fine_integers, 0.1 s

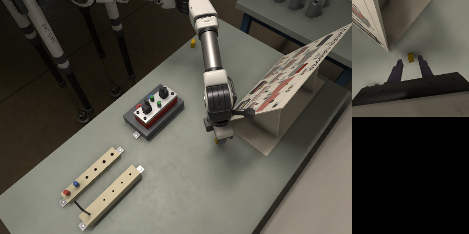R 863 -21 56, 9 13 -99, 82 -57 -1, 40. Base. Camera 1019 -389 823, -35 36 -87, 74 67 -2
86282,-2086,5627,-27097,-14110,-2122,4009,0,0,0

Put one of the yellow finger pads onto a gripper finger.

86294,-2240,3638,-27137,-14042,-2131,4009,-4,-4,0
